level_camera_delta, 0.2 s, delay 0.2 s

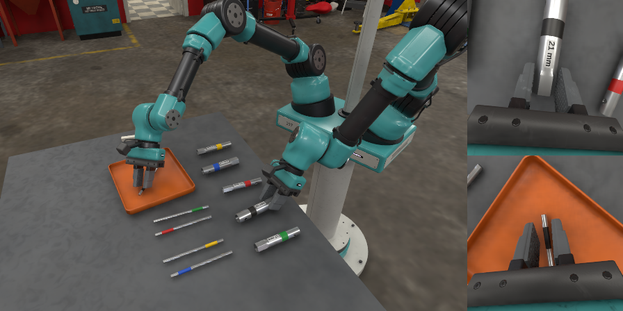R -263 615 695, -13 80 -58, -98 0 22, 20. L 97 620 627, -47 84 -29, -52 0 85, 29. Camera 642, 0 60 80, 100 1 0

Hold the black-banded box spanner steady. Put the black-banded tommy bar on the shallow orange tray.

R500485503500500500516 L500500500500500500471
